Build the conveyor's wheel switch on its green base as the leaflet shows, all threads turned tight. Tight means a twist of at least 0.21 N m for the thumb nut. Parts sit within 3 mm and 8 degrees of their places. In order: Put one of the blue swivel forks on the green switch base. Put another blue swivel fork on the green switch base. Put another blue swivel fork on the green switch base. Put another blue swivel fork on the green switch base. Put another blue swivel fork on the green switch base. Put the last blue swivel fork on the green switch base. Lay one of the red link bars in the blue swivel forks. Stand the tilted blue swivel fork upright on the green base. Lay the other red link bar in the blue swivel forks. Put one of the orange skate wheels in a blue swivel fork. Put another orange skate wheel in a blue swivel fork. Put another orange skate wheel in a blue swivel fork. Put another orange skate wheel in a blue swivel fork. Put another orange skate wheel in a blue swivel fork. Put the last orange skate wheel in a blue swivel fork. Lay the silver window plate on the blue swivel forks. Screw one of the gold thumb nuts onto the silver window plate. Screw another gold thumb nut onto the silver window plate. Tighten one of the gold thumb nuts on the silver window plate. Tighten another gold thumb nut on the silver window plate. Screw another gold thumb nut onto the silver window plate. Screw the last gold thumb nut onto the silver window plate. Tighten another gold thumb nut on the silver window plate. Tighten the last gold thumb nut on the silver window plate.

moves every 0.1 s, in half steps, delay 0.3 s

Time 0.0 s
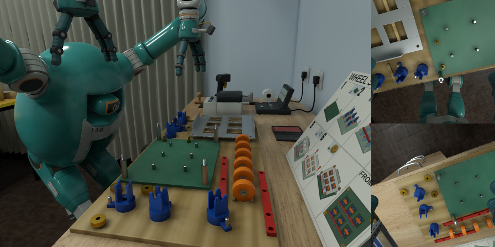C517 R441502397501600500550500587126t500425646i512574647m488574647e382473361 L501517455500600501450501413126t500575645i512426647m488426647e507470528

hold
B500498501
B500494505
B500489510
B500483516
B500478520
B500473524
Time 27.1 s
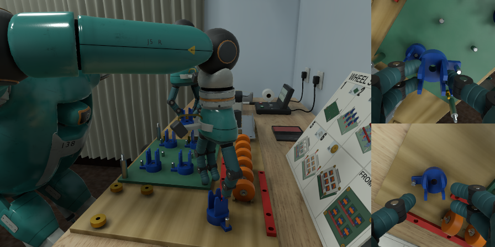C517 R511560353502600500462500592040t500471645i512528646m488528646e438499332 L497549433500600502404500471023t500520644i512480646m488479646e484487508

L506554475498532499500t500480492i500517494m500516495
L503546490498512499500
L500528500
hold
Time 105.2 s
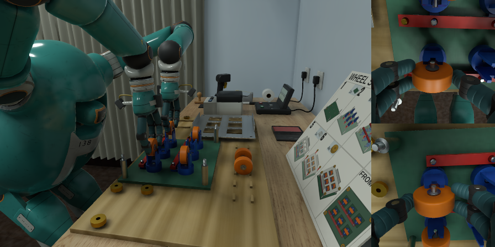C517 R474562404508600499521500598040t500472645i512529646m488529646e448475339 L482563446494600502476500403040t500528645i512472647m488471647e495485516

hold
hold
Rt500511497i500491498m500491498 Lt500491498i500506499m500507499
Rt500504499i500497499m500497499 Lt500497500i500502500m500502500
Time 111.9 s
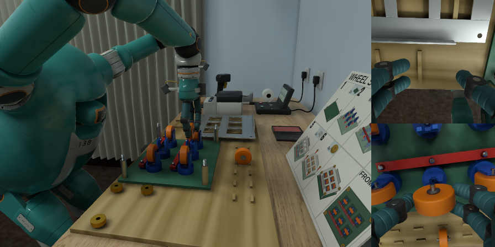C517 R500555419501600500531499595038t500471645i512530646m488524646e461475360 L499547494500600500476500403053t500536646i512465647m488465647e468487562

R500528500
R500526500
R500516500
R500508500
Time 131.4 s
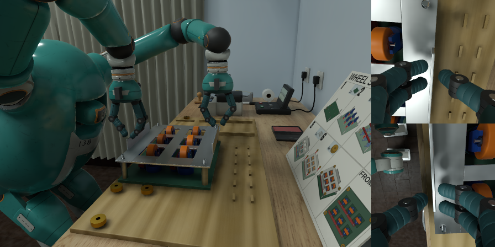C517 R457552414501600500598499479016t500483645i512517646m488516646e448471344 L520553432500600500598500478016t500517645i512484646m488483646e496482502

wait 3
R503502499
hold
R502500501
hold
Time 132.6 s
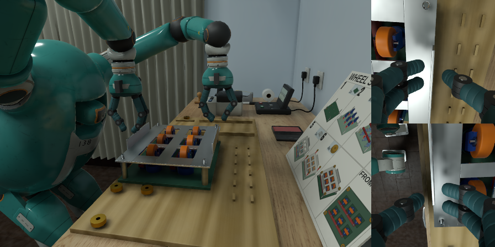C517 R457550414500600500598500479020t500481645i512518647m488518646e448471344 L520551432500600500598500478020t500519645i512482646m488482646e495482501

L490494499501500498500 B462488500
B469490500
B485495500
hold
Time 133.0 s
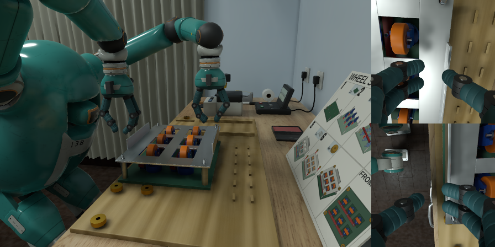C517 R446550413500600500598500479020t500481645i512518647m488518646e435471342 L509551431500600500598500478020t500519645i512482646m488482646e482482500

hold
hold
hold
hold
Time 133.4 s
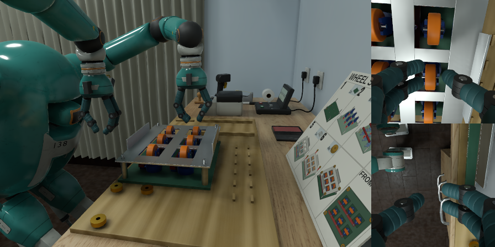C517 R440550413500600500598500479020t500481645i512518647m488518646e431471342 L503552430500600500598500478020t500519645i512482646m488482646e478482500

L502500501
hold
hold
hold
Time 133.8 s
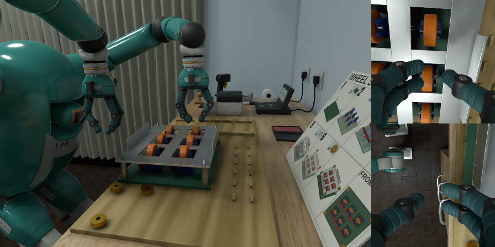C517 R440550413500600500598500479020t500481645i512518647m488518646e431471342 L503551430500600500598500478020t500519645i512482646m488482646e478482500

R502504486500488500500t500492500i500508500m500508500 L499502516t500508500i500492500m500492500
R506510466500472500500t500491500i500509500m500509500 L498506539t500509500i500491500m500491500
R512516441500448500500 L496512572500498500500
R517522419500426500500 L494516599
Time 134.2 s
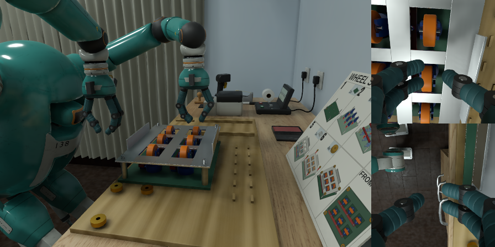C517 R440550412500600500598500480020t500481645i512518647m488518646e431471341 L503551430500600500598500478020t500519645i512482646m488482646e478482501

R519526405501416498500e436548422 L494520615500498500500
R520528402501412498500e426540429 L492520619
R520528402500410500500e425536439 L492520619501496503500
R520526403500412500500e427534450 L493520617
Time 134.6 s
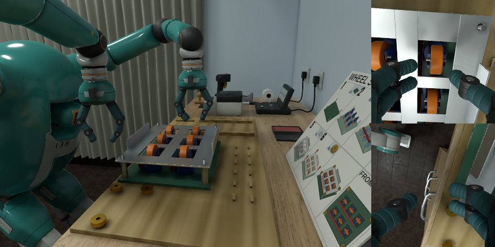C517 R443553401500600500599500515037t500473645i512527647m488526646e425478331 L502554445500600500598500479037t500528645i512474646m488473646e477482514

R519526405500412500500 L494518615502498501500
R519528405499412497500 L493518617502498501500
R519528405499414497500 L492520619e440512584
R520526408498416499500 L492520621500498500500
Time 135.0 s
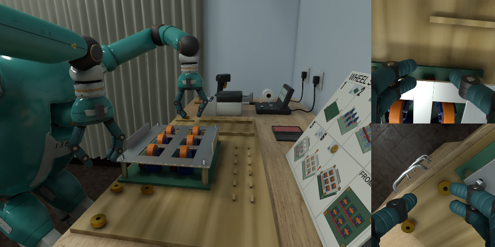C517 R448560376501600501563499577038t500472645i512527647m488527646e405488314 L500558474500600500598500481038t500528645i512473646m488473647e467485542

R514520427498434499500 L494518620500496500500
R510514453498456499500 L494520622
R505508478498476499500 L494520622502498501500
R502504494 L494520622502498501500
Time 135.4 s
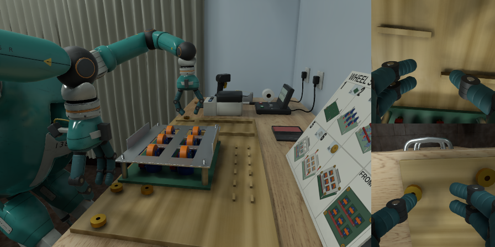C517 R451565358501600500513499599038t500472645i512527647m488527646e395492311 L498562496500600500598500483038t500528645i512473646m488473646e456488556

R500500500500498500500 L493518609502498501500
L494516592502498501500
L496510561
L499504531
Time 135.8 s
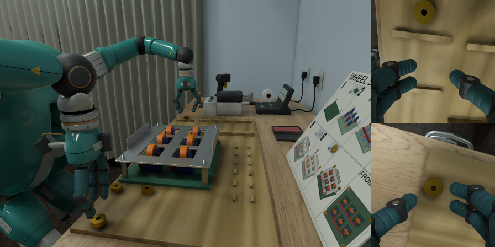C517 R453567352501600500492500600038t500472645i512527647m488527646e393493310 L497567526499600500599501485038t500528645i512473646m488473646e437494571

L501500511
L501500503500498500500
hold
L501500498500500500500
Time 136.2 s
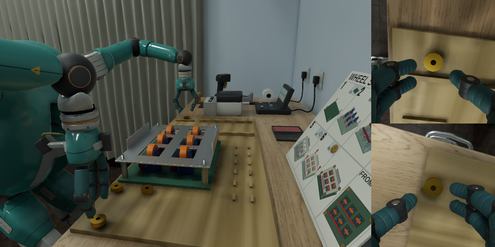C517 R453567352501600500491500600038t500472645i512527647m488527646e393493310 L496569537499600501599501485038t500528645i512473646m488473646e433495574

hold
hold
hold
hold
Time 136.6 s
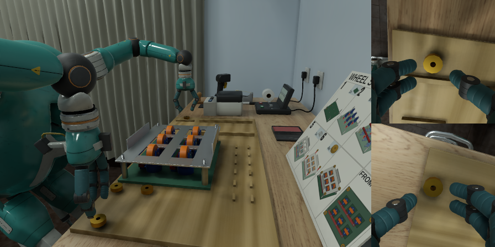C517 R453567352501600500491500600038t500472645i512527647m488527646e393493310 L496569537499600501599501486038t500528645i512473646m488473646e433495574

hold
R501512498500498500500 L501500498500508500500
R501524498500494500500 L501500498500518500500
R501536498 L500500500500524500500
R500542500t500504500i500496500m500497500 L500502500500528500500
R500534500t500511500i500489500m500489500 L500508500500532500500
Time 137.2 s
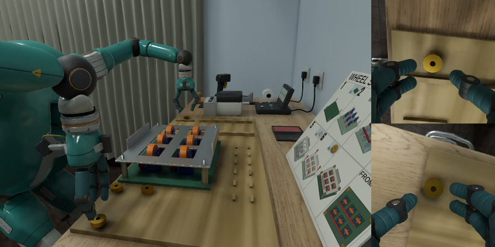C517 R453570352501600500489500599038t500472645i512527647m488527646e393494310 L496568537499600501598501480038t500528645i512473646m488473646e433495573

R500522500t500508498i500494499m500494499 L500518500500530500500
R500510500t500502500i500498500m500499500 L500532500500520500500
Ri500499500m500496500 L500542500500512500500t500496500i500504500m500504500
Rt500512496i500490497m500490497 L500538500t500489500i500511500m500511500
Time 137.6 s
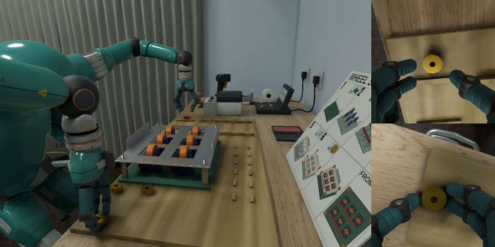C517 R453577351501600500489500599023t500480645i512520647m488520646e395496310 L496570537499600501591501458038t500528645i512473646m488473646e433495573

Rt500525489i500481493m500481493 L500524500t500492498i500506499m500506499
Rt500533482i500475489m500476489 L500512500t500499500i500502500m500502500
R500494500t500530484 Lt500498500i500501500m500502500
R500472500t500528485m500476490 Lt500485496i500512497m500512497
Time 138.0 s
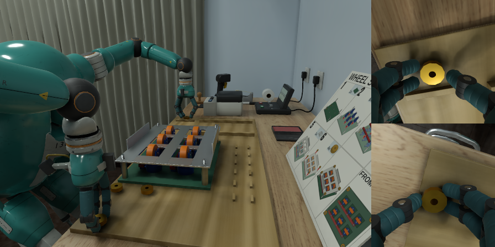C517 R453577351501600500489500599019t500482644i512517646m488518646e395496310 L496578537499600500589501454024t500521645i512480646m488480646e435495573

R506446502500496500500t500527486e492480504 Lt500473488i500521492m500522492
R524426512500480500500i500477490 Lt500468483i500526489m500526489
R543416524500462500500 L500494500t500471484i500524490m500524489
R569426540500440500500 L502474494500498500500t500472485
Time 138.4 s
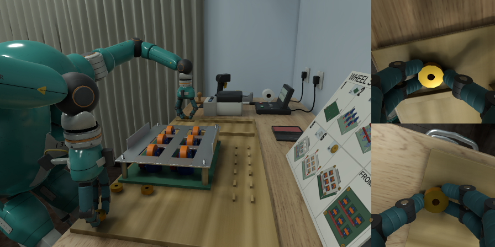C517 R453573351501600500488500599017t500483644i512517645m488518646e395495310 L496578537499600500589501454021t500519645i512481646m488481646e436495573

R590444553500422500500t500526487i500478491m500477491 L504454487500492500500t500473486i500522491m500524490
R599468560500414500500e605488547 L512448462500472500500t500478490i500517493m500520492
R601490561500410500500e604496555 L521452433500452500500t500481492i500513495m500518493
R601500559500410500500e599504560 L532464405500436500500t500479490i500514494m500520492e566480458
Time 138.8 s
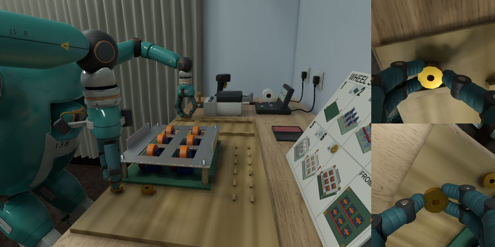C517 R467556360501600500448500585017t500483644i512517645m488518646e407490315 L496573536499600501590501456018t500517644i512484646m488481646e435495573

R599504558501410498500t500525488m500478491e593512564 L537478388500424500500t500477489i500516493m500522491e579474443
R599502558501410498500e587516571 L539482382500418500500t500476488i500517493
R595502557501414498500e579518575 L534486383499416502500t500476489
R578502547501430498500t500524488i500480491 L536486383500416500500t500477489
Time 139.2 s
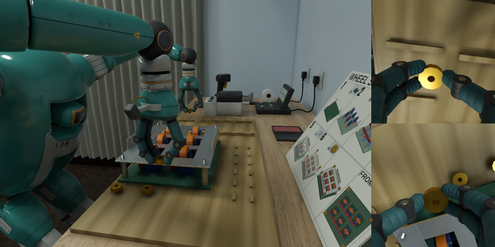C517 R486554371500600500409500542017t500483644i512517646m488518646e424489325 L501566520499600501600501492018t500518644i512484646m488481646e443493568

R555504532501450498500 L537486382498416499500i500516494
R529506515499472497500 L535484381498416499500
R511504505 L536484383501416498500
R502502501501498498500 L536484383501416498500e545482395
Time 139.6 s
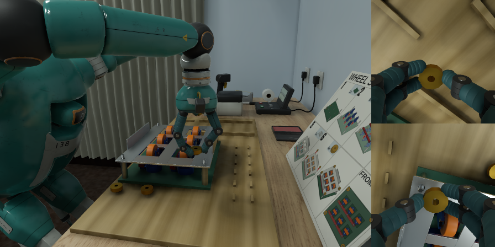C517 R504555383499600500401499486018t500483644i512517646m488518646e441493340 L510563495499600501586501552018t500518644i512484646m488481646e461487551

L536484383498418499500e539484388
L533486395498424499500
L528488410500436500500
R500500500 L518492441500456500500
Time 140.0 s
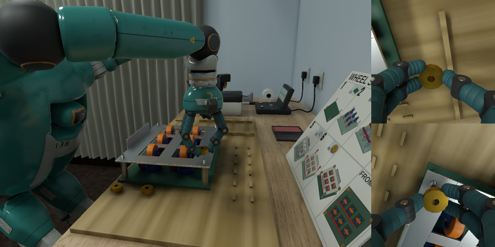C517 R507555384500600500403500478018t500483644i512517646m488518646e444495344 L519559466499600501532500595018t500518644i512484646m488481646e475484523

L509496469499478497500
L503498490499492497500t500478490i500515494
hold
L500500500
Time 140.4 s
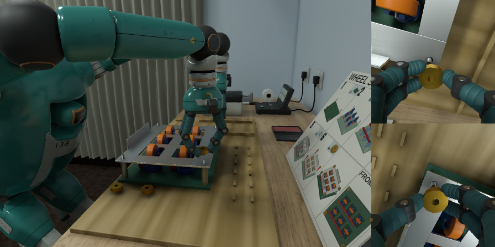C517 R507555384500600500402500478018t500483644i512517646m488518646e444495344 L523558452498600501499499600018t500518644i512484646m488481646e478484510

L500500500500500500500
hold
R501502496 L496502501
R502504492499500502500 L491506501499500497500
R504506489501500504500 L489508503497500495500
R505510491 L487508502497500497500
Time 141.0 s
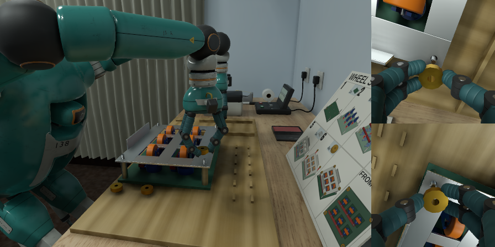C517 R507555384500600500402500478018t500483644i512517646m488518646e444495344 L523557451499600501497499600018t500518644i512484646m488481646e478484509

R504516495 L491512501
R501518498 L497518501
R500514500 L500516500
R500506500t500523489i500480492m500479491 L500510500
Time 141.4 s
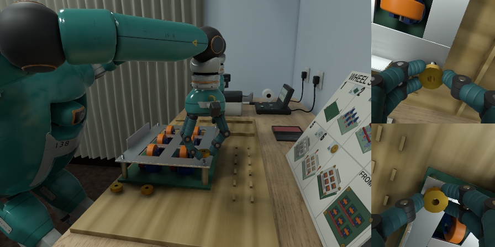C517 R508557382498600501402498478018t500483644i512517646m488518646e445496344 L521559452502600499497501600018t500518644i512484646m488481646e478483512

L500504500
L500504500501500498500
hold
L500502500500500500500
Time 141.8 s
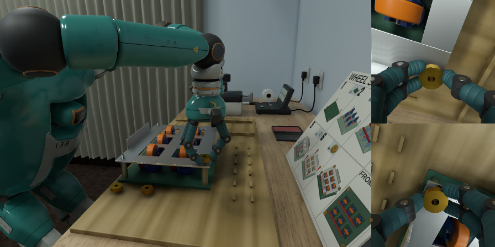C517 R508560382498600500402499478018t500483644i512517645m488518646e445497344 L520562452501600499497501600018t500518644i512484646m488481646e478484512

R500500500500504500500 L502502501500504500500
R501500498500524500500 L502504501500524500500
R501500498500552500500 L502502501500552500500
R499502497498582499500e499486502 L502502501502584501500
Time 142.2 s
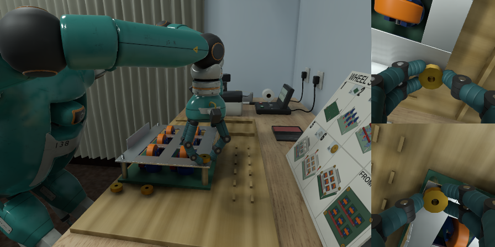C517 R508560382498600500402499478018t500483644i512517645m488518646e445497344 L520562452502600499497501600018t500518644i512484646m488481646e478484512

R499502497498606499500 L504504501503606499500
R499500497500616500500 L504504501501616498500
R499500497500620500500e496488499 L504504499500620500500
R499502497499620502500i500481492 L503504499502620501500e506516495
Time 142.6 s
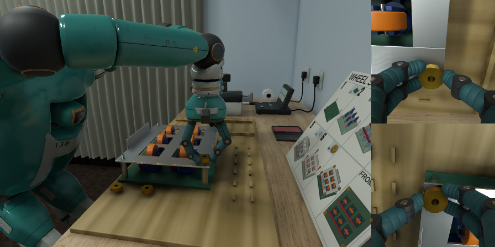C517 R508560382499600501403499524018t500483644i512517645m488518646e444495344 L521562452501600498543501590018t500518644i512484646m488481646e479487514

R498500499499620502500 L503504499503620499500
R498502499498618499500 L503504499503618499500
R498502499498618499500e496486501 L501504498501620498500
R498500499500620500500 L501504496500620500500
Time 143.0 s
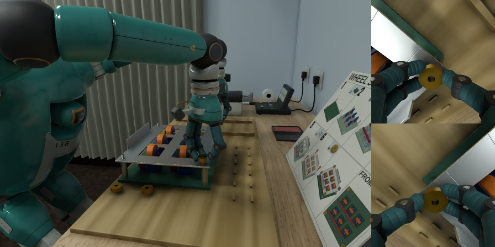C517 R507560381500600502458498591018t500483644i512517646m488518646e443493343 L521562452499600498597501524018t500518644i512484646m488481646e480491514

R498500499500620500500e498482506 L501504496502618501500e505510491
R500502500497620501500 L499504497503618499500
R500502500497620501500e499482510 L499504497501620498500
R500500500500620500500 L497504497501620498500
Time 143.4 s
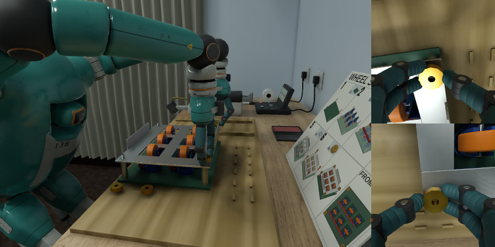C517 R507560382501600502534498594018t500483644i512517646m488518646e443491343 L522562452498600498586501449018t500518644i512484646m488481646e481494513

R500502500500620500500e500480513 L496504499503620499500
R501502498497620501500 L496504499502620501500
R501502498497618501500 L496504499502620501500e500504500
R501502498498620499500 L496504501500620500500
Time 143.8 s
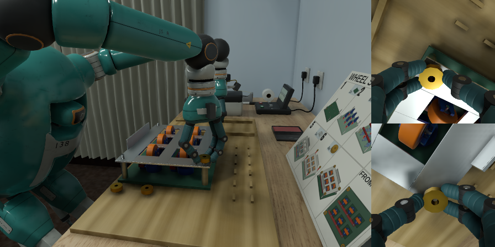C517 R507560382502600500598498522018t500483644i512517645m488518646e442486346 L522562451498600501503501400018t500518644i512484646m488481646e482496512

R501502498498620499500e503484516 L496504501501620498500
R503502499499620502500 L497504503503618499500
R503502497499620502500e504484520 L497504503502618501500
R501502496500620500500 L497504503502620501500
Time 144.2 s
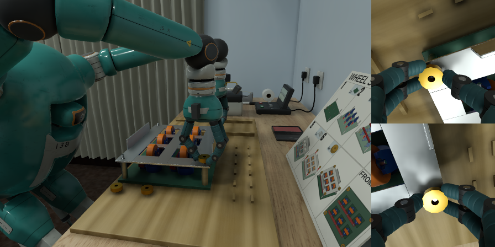C517 R507560383502600499578498438018t500482644i512517645m488518646e443483349 L521562450500600502424501435018t500518644i512484646m488481646e482497513

R501502496498618499500e503484518 L497504503500618500500
R501502496497614501500 L499504504500610500500
R501502496497602501500e503488518 L499504504503596499500
R501502496500570500500 L499504504503562499500
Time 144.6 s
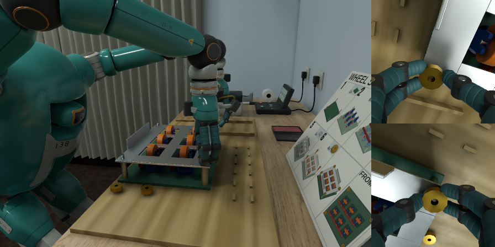C517 R507560383500600499501499400018t500482644i512517645m488517646e444480353 L521562451502600501402501518018t500518644i512484646m488481646e482499515

R499500496500534500500 L499504502500526500500
R499500496499512502500
hold
L499504502502500501500
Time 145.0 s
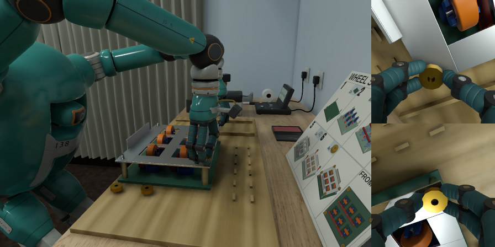C517 R508560383499600499442499419018t500482644i512516645m488517646e444478355 L520562451503600500428502569018t500518644i512484646m488481646e482500516

R499502497
Rt500518492i500486495m500485494 Lt500483493i500511496m500517494
R500500500500500500500t500506498i500495499m500495499 L501502503499498502500t500494498i500504499m500506498
R500500500501498498500t500499500i500501500m500501500 L503500503499498504500t500501500i500499500m500499500
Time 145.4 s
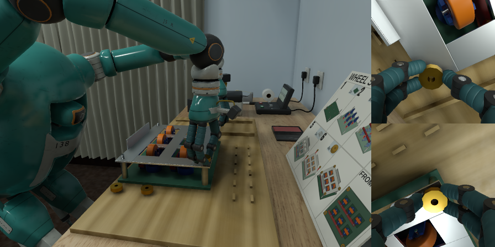C517 R508560383498600499439498420018t500482644i512516645m488517646e444478355 L520562451503600500429502571018t500518644i512484646m488481646e482500516

R499500502501492498500t500498500i500502500m500502500 L503500503499492504500t500502500i500498500m500498500
R499500502501480498500t500497500i500503500m500503500 L502500501499480504500t500503500i500497500m500497500
R499500502502448501500i500503500m500503500e498504493 L502500501499446502500t500503500i500497500m500497500
R499500502502414501500t500498500 L500500500499414502500
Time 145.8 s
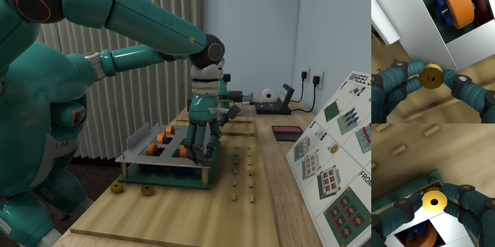C517 R508560382499600500440499420021t500480645i512518646m488519646e443478355 L520562451501600500429501570021t500520645i512482646m488479647e482500516

R499500502502392501500t500499500m500502500e500510492 L499500497500394500500i500498500m500499500e499486497
R497500501500384500500i500502500 L501500498500384500500
R497500501500382500500t500499500i500502500 L501498498500382500500i500498500
R498502499502382501500 L501500498497380501500t500502500
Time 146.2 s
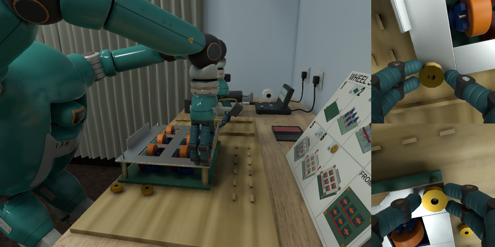C517 R507560383500600500483500401027t500477645i512521646m488522646e443479353 L521562451500600500404500530028t500523645i512479646m488476647e482499515

R498500499502382501500t500498500i500502500m500501500e499518483 L501500498497380501500i500498500m500499500e496488499
R500500500502380501500 L500500500500382500500
R500500500502380501500t500499501e499514489 L500498500500382500500t500501501
R501502498502382501500i500501501 L501502498499380502500
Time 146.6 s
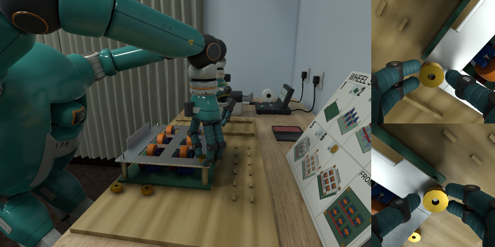C517 R507560383500600499557500418029t500476645i512522646m488523646e443483350 L521562451500600500411500454029t500523645i512477646m488476647e482498515

R501498498503380499500m500501500 L503500499499380502500
R501500498501380498500e499514489 L502500501500382500500
R501500498500382500500 L502498501500382500500
R500500500500382500500e501512496 L501500503498380499500e499486497
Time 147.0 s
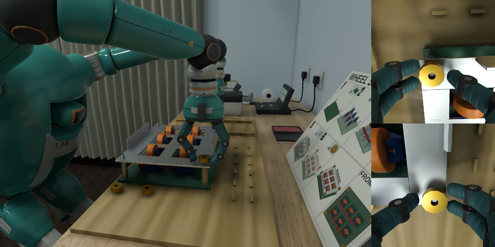C517 R507560383500600500600500504032t500475646i512524646m488524646e443488346 L521562451500600500491500400032t500525646i512476646m488475647e481495514

R503500499502380501500 L502502501498380499500
R502500501502380501500e501512496 L500500500500382500500
R500502500500382500500t500499500 L500500500499382502500
R502500501500382500500 L499498502497380501500e497484495
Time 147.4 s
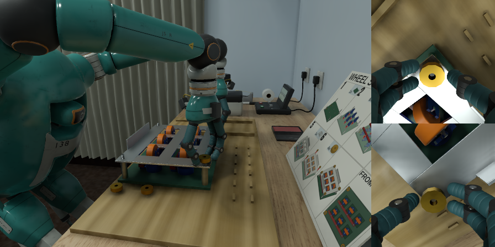C517 R507560382501600500560500580032t500475646i512525647m488524646e444491345 L521562451500600500572500431032t500525646i512476646m488475647e481493513

R502500501502380501500 L501500503499380502500
R502500501502380501500e503512499 L499500502500380500500
R500502500500382500500 L499500502500382500500
R499500502501382498500e503508499 L499500502497382501500
